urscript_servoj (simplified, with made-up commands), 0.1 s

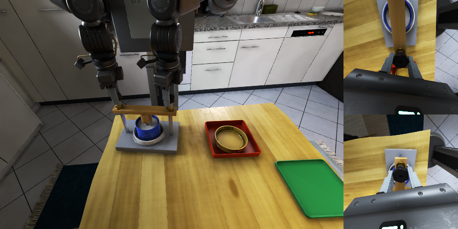R joints 118 14 -122 125 -55 10 -85, 403 -126 994, 0 0 -100, -98 -19 0, 37. L joints 110 10 -110 116 -67 11 83, 416 73 994, 0 0 -100, -93 37 0, 36. Torso joints 752. Base. Camera 871 103 1324, -75 -4 -66, -3 100 -3
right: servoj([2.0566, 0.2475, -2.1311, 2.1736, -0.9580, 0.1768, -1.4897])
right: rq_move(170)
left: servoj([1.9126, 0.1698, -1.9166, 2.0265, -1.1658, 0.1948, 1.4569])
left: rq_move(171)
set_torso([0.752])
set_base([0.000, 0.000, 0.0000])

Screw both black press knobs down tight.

right: servoj([2.0423, 0.2536, -2.1089, 2.1721, -0.9820, 0.1731, -0.9484])
right: rq_move(183)
left: servoj([1.9341, 0.1622, -1.9516, 2.0302, -1.1276, 0.1971, 0.9303])
left: rq_move(185)
set_base([0.000, 0.000, -0.0001])
